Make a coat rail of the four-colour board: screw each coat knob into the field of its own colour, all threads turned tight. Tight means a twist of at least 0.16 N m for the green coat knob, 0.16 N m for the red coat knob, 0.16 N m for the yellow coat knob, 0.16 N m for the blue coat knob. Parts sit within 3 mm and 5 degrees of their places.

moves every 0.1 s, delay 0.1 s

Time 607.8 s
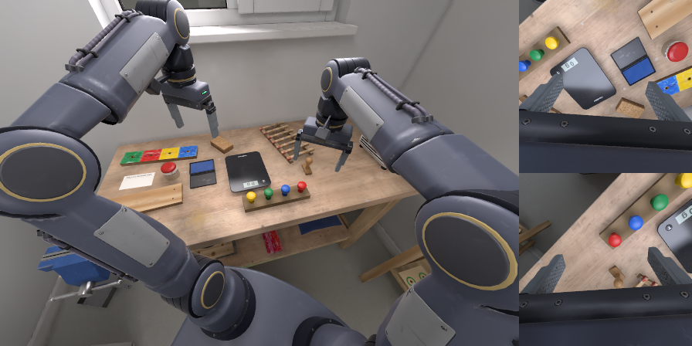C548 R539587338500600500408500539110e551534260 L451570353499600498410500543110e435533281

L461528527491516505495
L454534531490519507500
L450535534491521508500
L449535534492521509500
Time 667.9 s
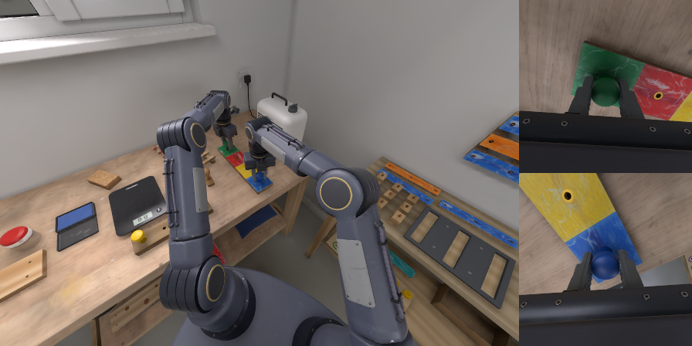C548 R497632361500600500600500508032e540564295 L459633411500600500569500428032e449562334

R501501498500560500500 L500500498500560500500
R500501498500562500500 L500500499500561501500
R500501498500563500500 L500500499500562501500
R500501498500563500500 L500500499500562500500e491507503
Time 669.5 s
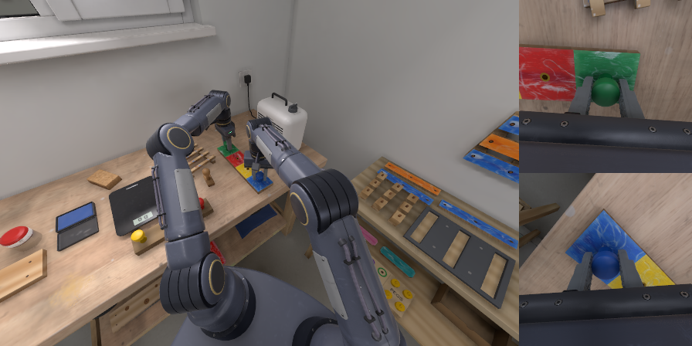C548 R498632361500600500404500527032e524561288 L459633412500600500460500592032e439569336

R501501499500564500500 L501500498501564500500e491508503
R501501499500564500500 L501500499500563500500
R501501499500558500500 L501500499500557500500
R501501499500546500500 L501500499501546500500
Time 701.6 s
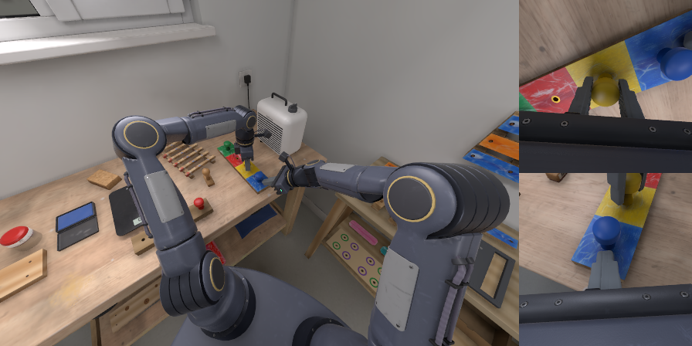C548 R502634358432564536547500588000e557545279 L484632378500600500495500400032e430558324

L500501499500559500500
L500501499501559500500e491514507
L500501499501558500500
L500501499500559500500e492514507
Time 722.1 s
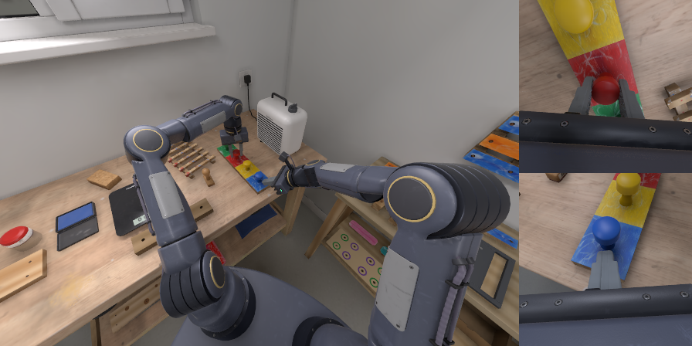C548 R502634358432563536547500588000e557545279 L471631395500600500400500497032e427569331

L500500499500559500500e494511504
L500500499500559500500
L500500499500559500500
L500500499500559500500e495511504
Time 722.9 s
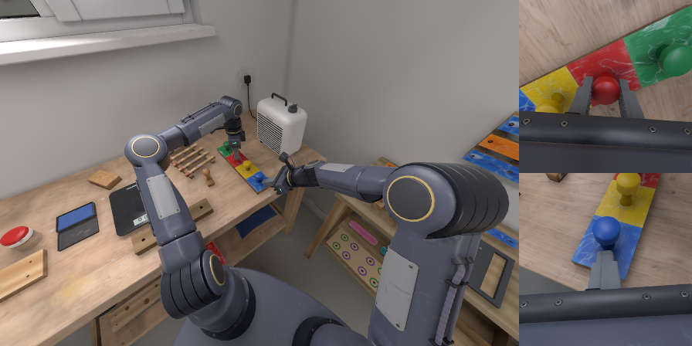C548 R502634358432564536547500588000e557545279 L471632395500600500518500598032e423576333

L500500500501558500500e497511504
L500500500501558500500
L500500500500558500500
L500500500500550500500e498509502
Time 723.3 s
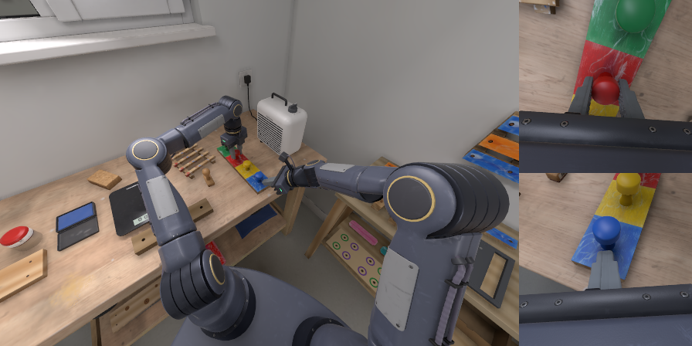C548 R502634358432564536547500588000e557545279 L471631395500600500578500563032e422580335

L500500500501539500500
L500500500501522500500
hold
hold
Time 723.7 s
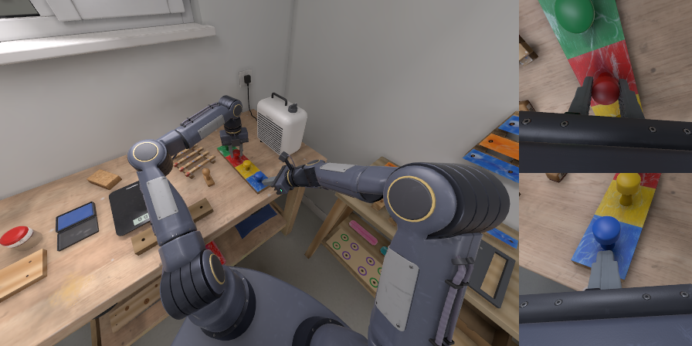C548 R502634358432564536547500588000e557545279 L471631395500600500598500521032e422581335

hold
L500500500500499500510
hold
hold
L501500499
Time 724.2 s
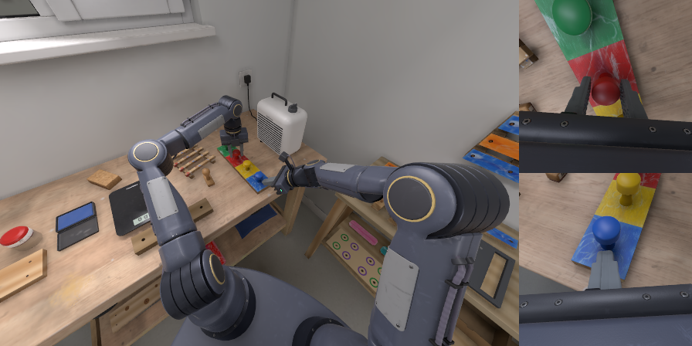C548 R502634358432564536547500588000e557545279 L471632395500600500598500521042e422581335

L501499498501493500500
L501499498501480500500
L501499499500465500500e502497500
L501499499500452500500
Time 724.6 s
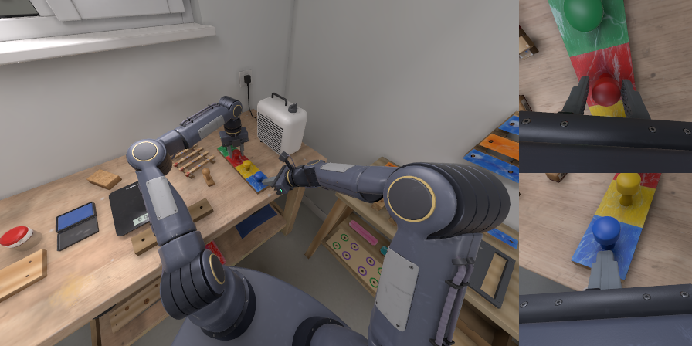C548 R502634358432564536547500588000e557545279 L471632395500600500589500545042e422580334

L501498499500444500500e503494499
L500498499500442500500
L500499499500440500500
L500499499500441500500e503493498
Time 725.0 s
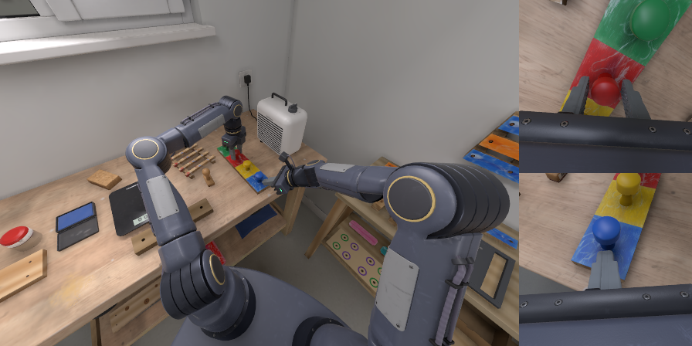C548 R502634358432564536547500588000e557545279 L471632395500600500529500596042e423577333

L501498499500441500500
L501499499500441500500
L501499499500440500500e504492497
L500499499500442500500
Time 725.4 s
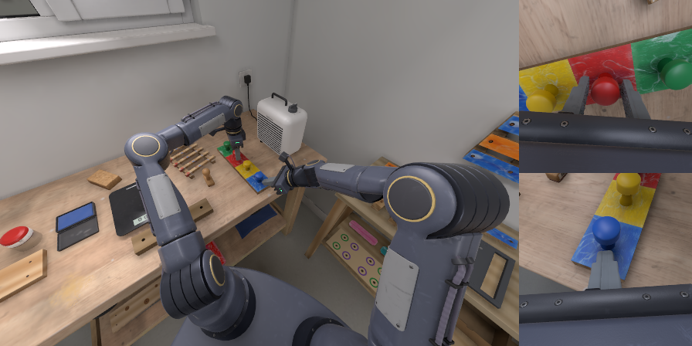C548 R502634358432564536547500588000e557545279 L471632395500600500449500586042e424573332

L500499499500441500500
L501499499500441500500e505491497
L501498499501441500500
L500499499500441500500e505493498
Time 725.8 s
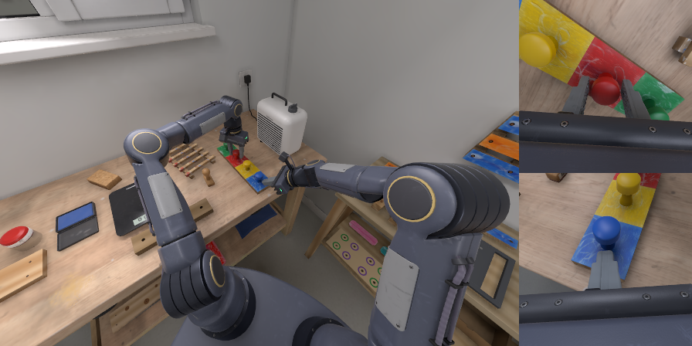C548 R502634358432564536547500588000e557545279 L471632395500600500402500520042e426569331

L500498499500441500500
L501499499500440499500e504494498
L501499499501441500500
L500499498500442500500
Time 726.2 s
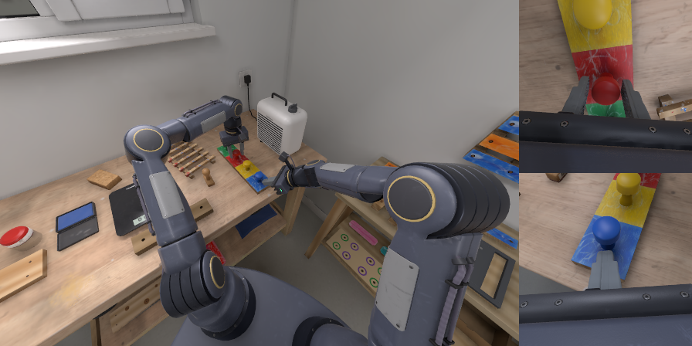C548 R502634358432564536547500588000e557545279 L471632395500600500426500433042e428566330

L501499498500441500500e507492497
L500499499500441500500
L500499499500440500500
L500498499500441500500e506493497
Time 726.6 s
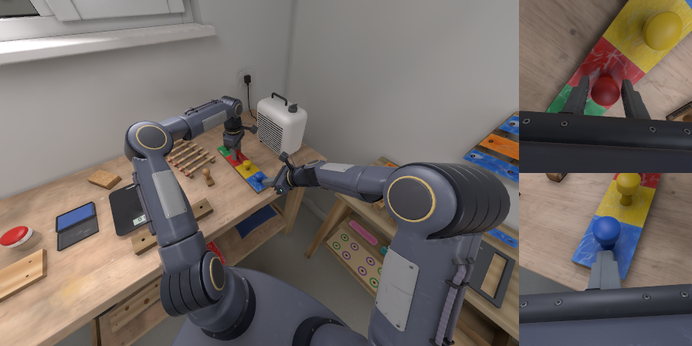C548 R502634358432564536547500588000e557545279 L471631395500600500489500401042e432562328

L501499499500447500500
L501499499501456500500
L501499499501470500460
L500499499500486500460
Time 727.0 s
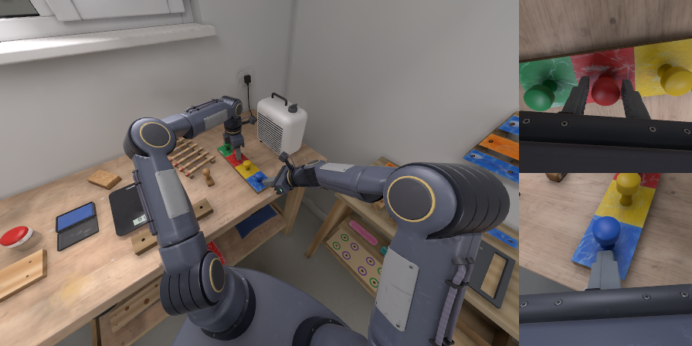C548 R502634358432564536547500588000e557545279 L471631395500600500550500413042e434559327

L500499499500497500460
L500499499500500500466
hold
hold
L500500499500507500500
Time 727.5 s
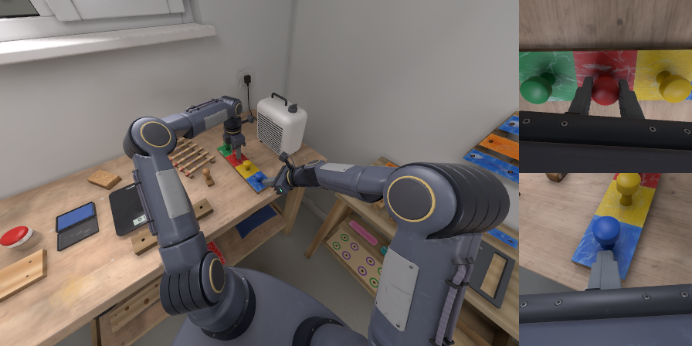C548 R502634358432564536547500588000e557545279 L471631395500600500553500415032e434559327

L500500499500520500500e496506503
L500501499500535500500
L500501499500548500500
L500501499500556500500e493509504
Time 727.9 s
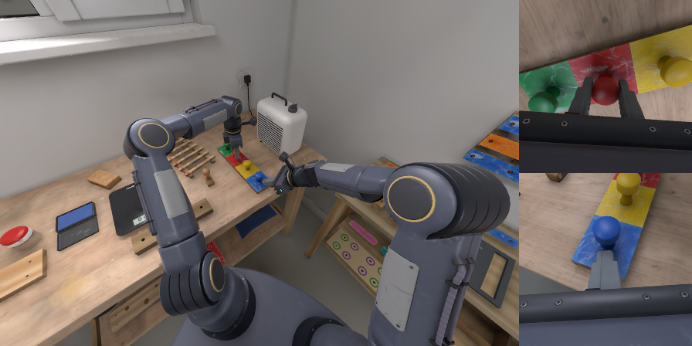C548 R502634358432564536547500588000e557545279 L471631395500600500511500401032e432561328

L500501499500559500500
L500501499500560500500e492511505
L500501499500560500500
L500501499500560500500
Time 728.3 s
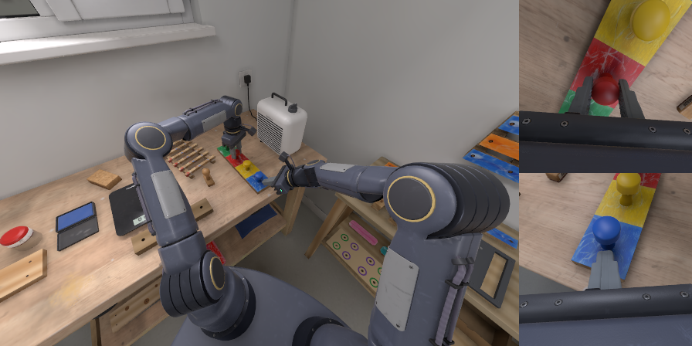C548 R502634358432564536547500588000e557545279 L471631395500600500435500424032e429565329

L500501499500560500500e493511504
L500501499500559500500
L500501499500560500500e493512505
L500501499501559500500
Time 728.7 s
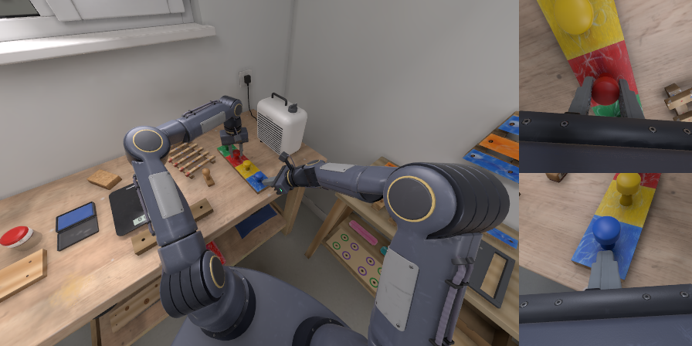C548 R502634358432564536547500588000e557545279 L471632395500600500400500507032e427569331

L500501499501561500500e493512504
L500501499500560500500
L500501499500559500500
L501501499500559501500e496511504
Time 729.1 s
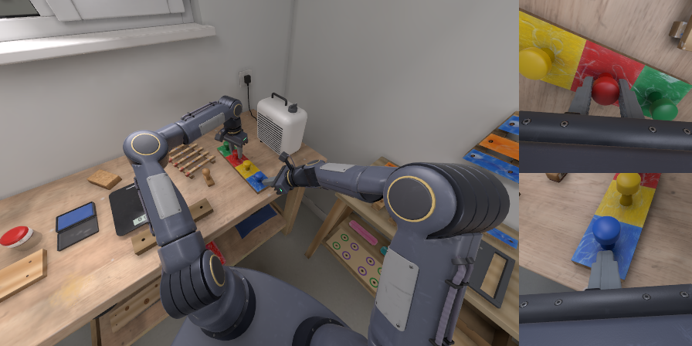C548 R502634358432564536547500588000e557545279 L471631395500600500430500572032e425572332

L501501499500560501500
L501501499500560500500
L500501499500560500500e496511503
L500501499500559500500
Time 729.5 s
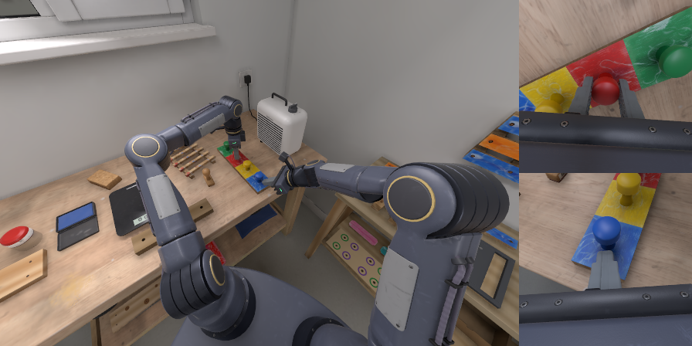C548 R502634358432564536547500588000e557545279 L471631395500600500507500600032e423576333

L500501499500559500500
L501501499500560500500e497511504
L501501499500559500500
L501501499500554500500
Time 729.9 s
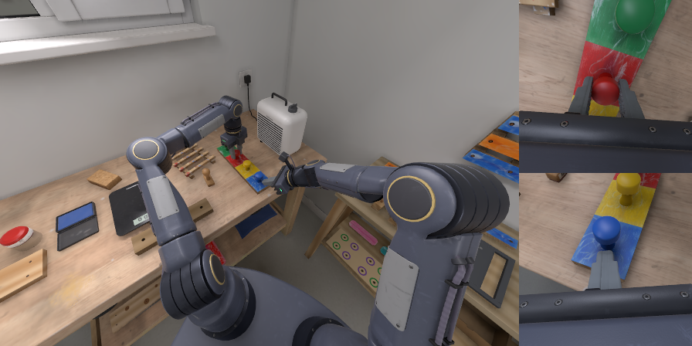C548 R502634358432564536547500588000e557545279 L471632395500600500578500562032e422580335

L500501499500545500500e498508502
L500501499500530500500
L500501499500515500500
hold
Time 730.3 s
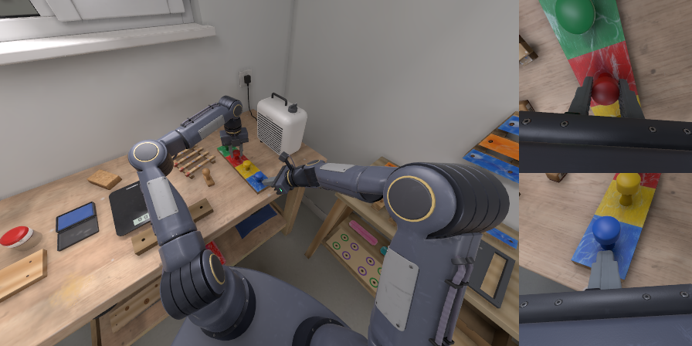C548 R502634358432564536547500588000e557545279 L471632395500600500598500522032e422582335

hold
L501501499500500500510
hold
hold
hold
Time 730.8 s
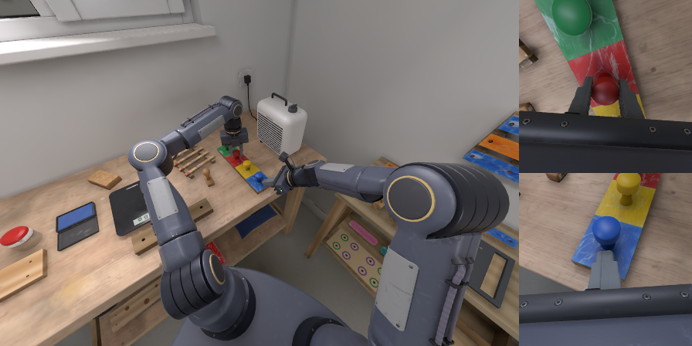C548 R502634358432564536547500588000e557545279 L471632395500600500598500521042e422582335

L500499499500498500500
L500499498501487500500
L501499498501473500500
L501499499500458500500e502496499
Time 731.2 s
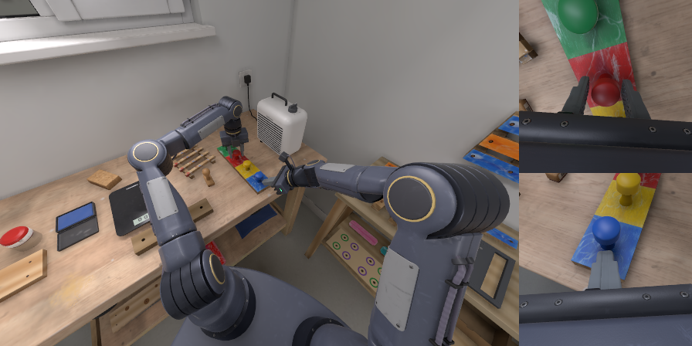C548 R502634358432564536547500588000e557545279 L471632395500600500592500539042e422580334

L501498499500448500500
L500499499500442500500e503494499
L500498499500441500500
L500499499500441500500e503494498
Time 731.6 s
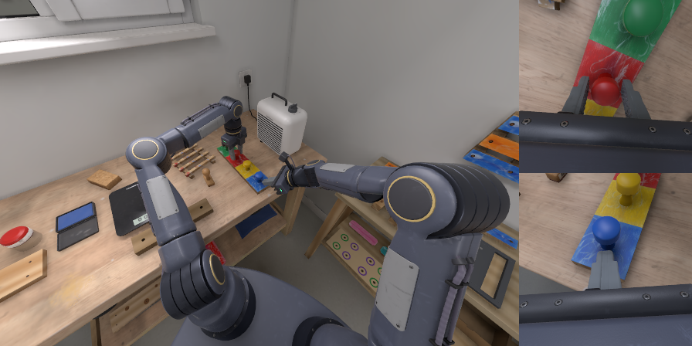C548 R502634358432564536547500588000e557545279 L471632395500600500539500592042e423578334

L501499499500441500500
L501499499500441500500
L501498499500441500500e504492498
L500499498500442500500
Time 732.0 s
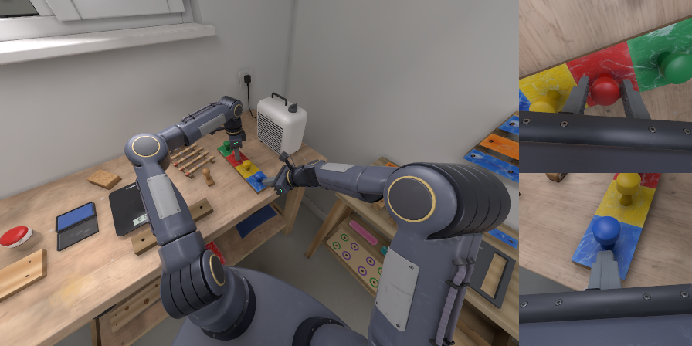C548 R502634358432564536547500588000e557545279 L471632395500600500449500586042e424574333

L500499499500442500500
L501499499501440500500e504491497
L501499499501440500500
L500499499500441500500
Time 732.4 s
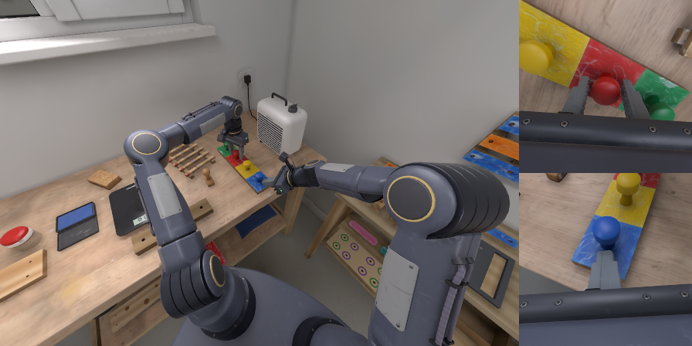C548 R502634358432564536547500588000e557545279 L471632395500600500402499520042e426570331

L500499499500441499500e505493497
L501499499500442499500
L500499498500441500500
L501498499500441500500e506492498
